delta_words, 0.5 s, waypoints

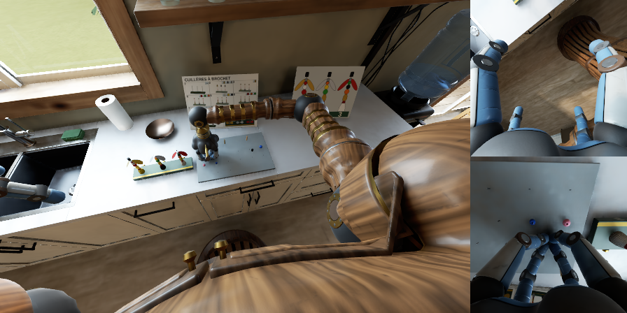R -139 718 466, 0 100 0, -84 0 54, 7, tips 0 -12 179, 13 0 179, 0 14 179, -13 0 179. L -411 264 41, 0 100 0, 90 0 44, 195, tips 0 110 179, 110 0 179, 0 -110 179, -110 0 179. Base. Camera 749, 0 84 54, 100 0 0

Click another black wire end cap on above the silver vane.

R up 11 tipaway 0 close 7t500525482i465500473m500465472r535500472 L right 0r500500500 B500500500
